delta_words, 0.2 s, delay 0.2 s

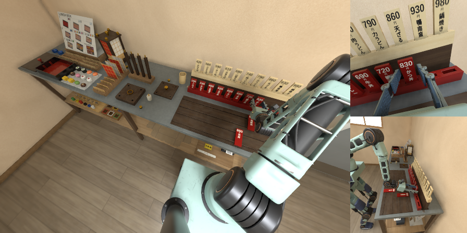R 561 624 496, 39 34 86, 91 -1 -41, 55. Base. Camera 718, 0 85 53, 100 0 0

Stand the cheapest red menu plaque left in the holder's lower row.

R left 3 up 1 near 5 tipnear 1 tipleft 1 B500500500
